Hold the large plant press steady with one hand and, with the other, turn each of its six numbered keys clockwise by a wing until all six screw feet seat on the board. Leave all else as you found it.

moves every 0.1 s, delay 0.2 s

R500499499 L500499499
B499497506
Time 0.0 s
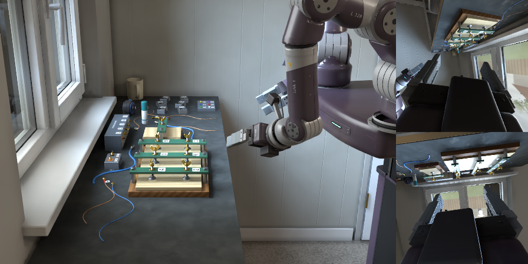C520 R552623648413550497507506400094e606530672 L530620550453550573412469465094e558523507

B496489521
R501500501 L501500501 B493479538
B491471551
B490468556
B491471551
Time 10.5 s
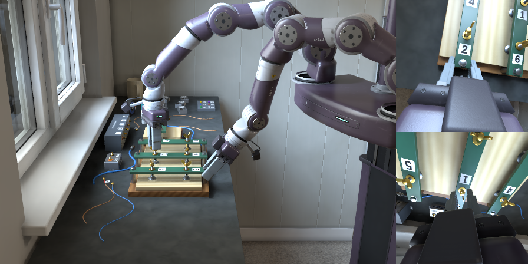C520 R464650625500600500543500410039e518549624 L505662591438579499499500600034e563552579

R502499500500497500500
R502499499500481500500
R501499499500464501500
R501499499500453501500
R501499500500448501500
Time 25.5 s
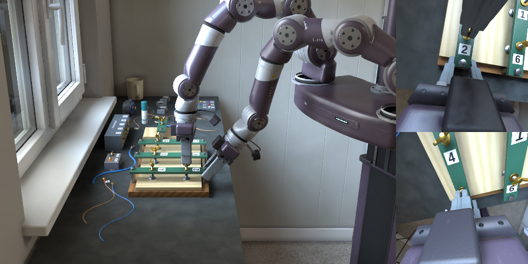C520 R490651595500600499516501599003e528536606 L505662591439579499499500600034e563551579

R502499500500516500500
R502499500500513500500
R502499500500510500500
R502499500500508500500
hold
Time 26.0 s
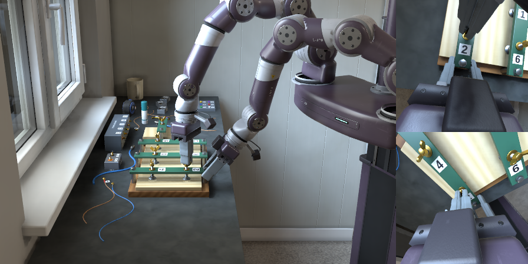C520 R490651594500600499548501588004e528536606 L505662591439579499499500600034e563552579

hold
R501499500500501499537
hold
R501498500
hold
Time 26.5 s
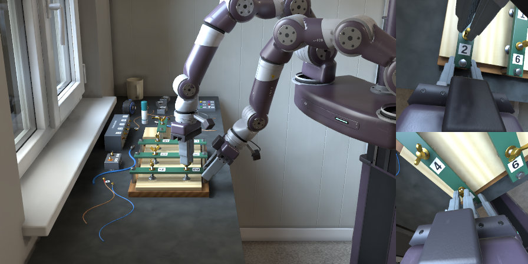C520 R490651595501600499552500585026e528536606 L505662591439579499499500600034e563552579

R501497499
R501491499
R501484501501499501500
R501486511501493500500
R501491524501486500500
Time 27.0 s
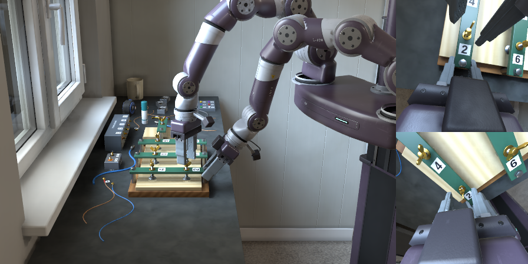C520 R490648595500600499553501585042e529535606 L505662591439579499499500600034e563552579

R500493539501477500500
R500493550500470500500
R500494555500467500500
R500496555501467500500
R500498555501467500500
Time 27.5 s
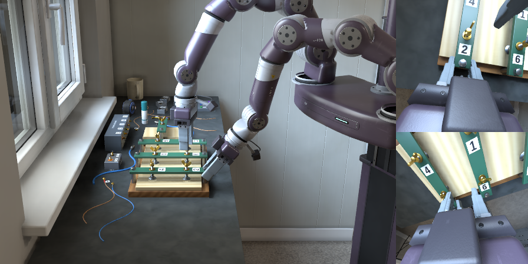C520 R490643613500600499517500599042e530530616 L505662591439579499499500600034e563552579

R500499555501467500500
R500500556501467501500
R500502554501468501500
R501503544501473500500
R501503531501481500500
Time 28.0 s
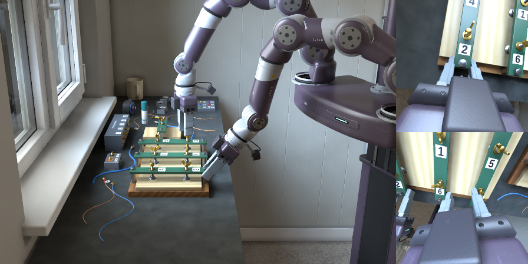C520 R489643643500600499457501590042e529529634 L505662591439579499499500600034e563552579

R501501516501490501500
R501500505
hold
hold
hold
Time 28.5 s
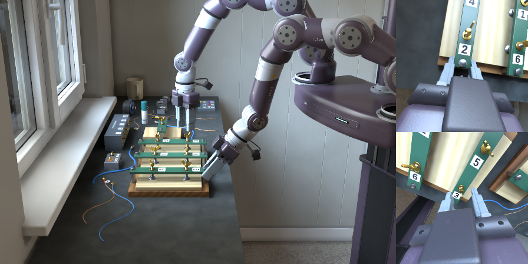C520 R489645655500600500436500577042e529532642 L505662591439579499499500600034e563552579

R504505500
R507511500500501500485
R506512500
R503509500501500500484
R501505500
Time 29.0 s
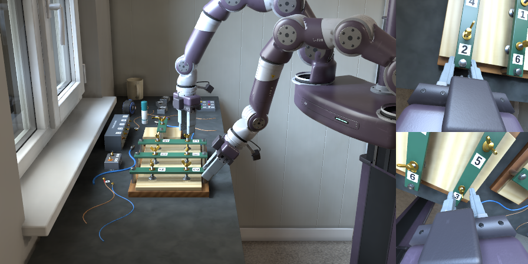C520 R491648655500600500437500578027e529533642 L505662591439579499499500600034e563552579

R501501499500500500488
R502499499500501500500
R501499500500505501497
R501499500500520500500
R501499500500536500500
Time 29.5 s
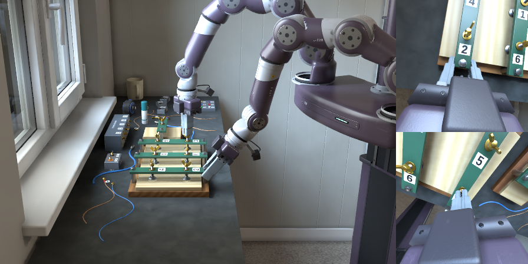C520 R491650655500600501438500578003e528535643 L505662591439579499499500600034e563552579

R501499500500547500509
R501499500500552500500
R501499500500554500500
R501499500500555500500
R501499500500555500500
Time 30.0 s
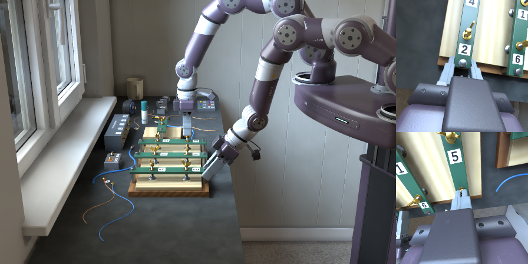C520 R491650655501600501510499600003e528535643 L505662591439579499499500600034e563552579

R501499500500555500500
R501499500500554500500
R501499500500554500500
R501499500500555500500
R501499500501555500500
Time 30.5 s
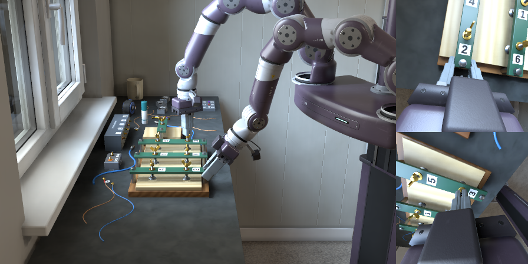C520 R491650655501600500590499543003e527535643 L505662591439579499499500600034e563552579

R501499500501554500500
R501499500500554501500
R501499500500550501500
R501499500500543500500
R501499500500526500500
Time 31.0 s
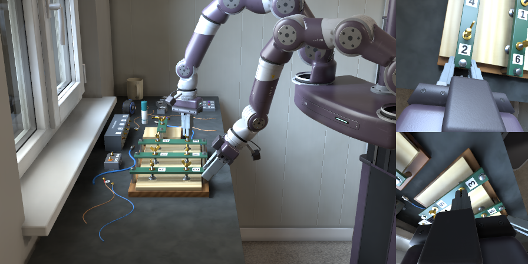C520 R491650655500600500584500446003e527535643 L505662591439579499499500600034e563552579

R501499500501509500540
hold
hold
hold
R501499499500497500500
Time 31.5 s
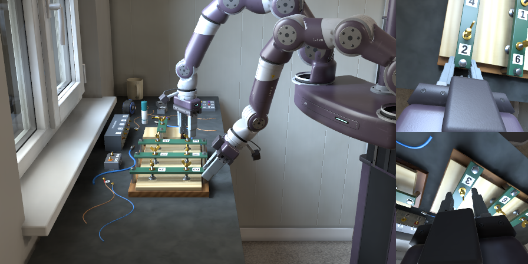C520 R491650655500600501563500422043e527535643 L505662591439579499499500600034e563552579

R501499499500482500500
R501499499500464500500
R502499500500453500500
R502499500500448500500
R501498500499446500500
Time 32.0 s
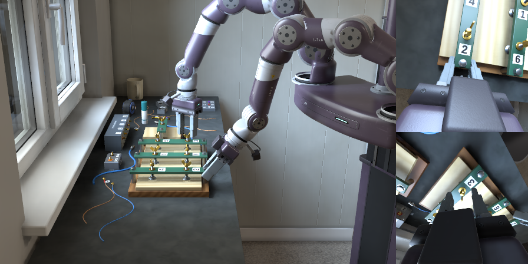C520 R491651655501600501587500450043e527535643 L505662591439579499499500600034e563552579

R501498499499445500500
R501499500500445501500
R502499500500445501500
R502499499500445500500
R501499499500445500500
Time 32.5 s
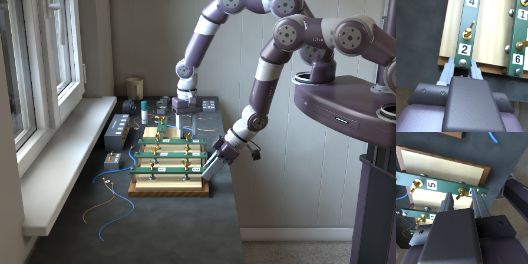C520 R491650655500600500588500548043e527535643 L505662591439579499499500600034e563552579

R501499500500445500500
R501499500500445500500
R501499500500445500500
R501499499500446501500
R501498499500449501500
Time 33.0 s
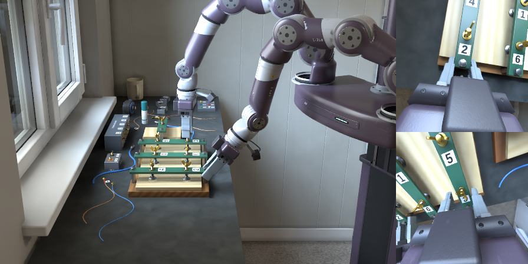C520 R491651655500600500504500600043e527535643 L505662591439579499499500600034e563552579

R502498500501457500463
R502499500501475500500
R501499499500496500500
R501499500500516500500
R501499500500532500500
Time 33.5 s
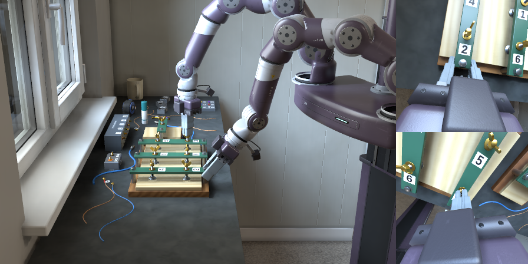C520 R491650655500600501438500578002e527535643 L505662591439579499499500600034e563552579

R501499500500544500500
R501499500500551500500
R501499500500554500500
R501499500500554500500
R501499500500554500500
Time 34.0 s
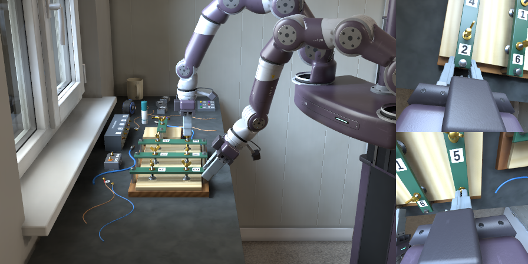C520 R491650655501600500505500600003e527535643 L505662591439579499499500600034e563552579

R501499500500554500500
R501499500500554500500
R501499500500554500500
R501499500501554500500
R501499500501554500500
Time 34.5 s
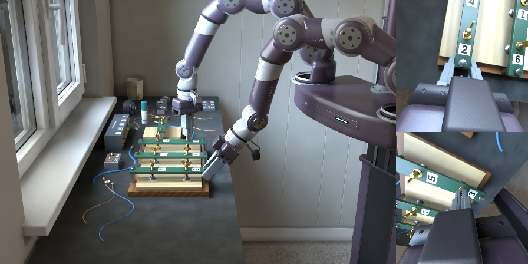C520 R491650655501600500588500548003e527535643 L505662591439579499499500600034e563552579

R501499500500554500500
R501499500500552501500
R501499500500545501500
R501499500500536500500
R501499500500527500500
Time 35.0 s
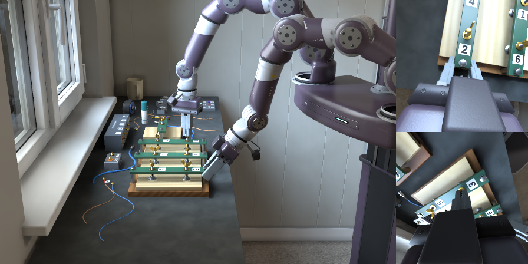C520 R491651655500600500589500454003e527535643 L505662591439579499499500600034e563552579

R501499500500521500500
R501498500500516500500
R501498500501513500500
R501498500501510500500
R501499500500508500500
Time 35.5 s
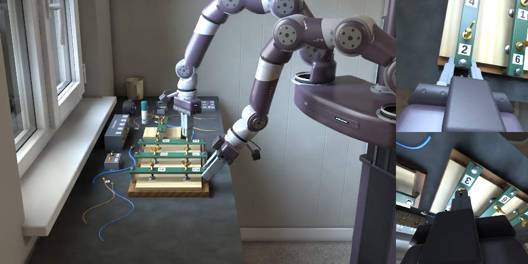C520 R491651655500600500561500420004e527535643 L505662591439579499499500600034e563552579

hold
R501499500500503501500
R501499500500502501497
R501499500500501500505
hold
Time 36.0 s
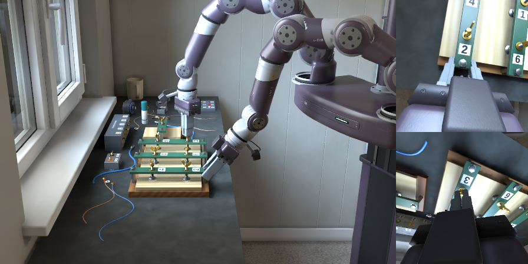C520 R491651655500600500553500415006e527535643 L505662591439579499499500600034e563552579

hold
R501499500500502500537
R501498500
hold
hold
